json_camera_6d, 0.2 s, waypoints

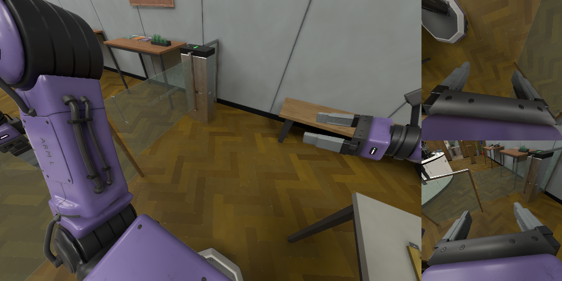R 279 -35 372, -69 -26 67, 68 -56 47, 94. L -516 50 415, 0 69 72, -86 -36 35, 94. Base. Head 30 46. Camera 608, 0 -69 -72
{"right": {"position": [0.279, -0.035, 0.372], "rotation": [-0.254, -0.783, -0.567, 0.679, -0.562, 0.473], "gripper": 0.094}, "left": {"position": [-0.516, 0.050, 0.415], "rotation": [-0.503, 0.623, -0.599, -0.864, -0.363, 0.349], "gripper": 0.094}, "base": [0.000, 0.000, 0.000], "head": [0.527, 0.805]}

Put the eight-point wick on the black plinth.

{"right": {"position": [0.279, -0.035, 0.370], "rotation": [-0.254, -0.782, -0.569, 0.679, -0.564, 0.471], "gripper": 0.094}, "left": {"position": [-0.516, 0.050, 0.415], "rotation": [-0.503, 0.624, -0.598, -0.864, -0.363, 0.348], "gripper": 0.094}, "base": [0.000, 0.000, -0.067], "head": [0.527, 0.805]}
